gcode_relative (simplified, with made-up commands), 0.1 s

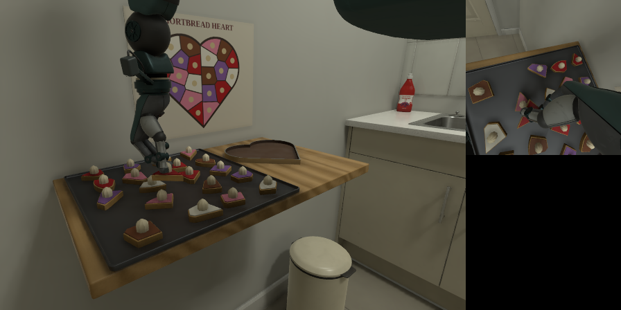R 447 155 68, -57 -21 -80, 75 27 -60, 0, tips 47 35 122, 20 43 118, 5 40 64. Base. Camera 26 406 234, 68 -68 -30, -71 -71 -1

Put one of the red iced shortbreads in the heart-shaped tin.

G91 G1 X-1.2 Y-24.3 Z0.0
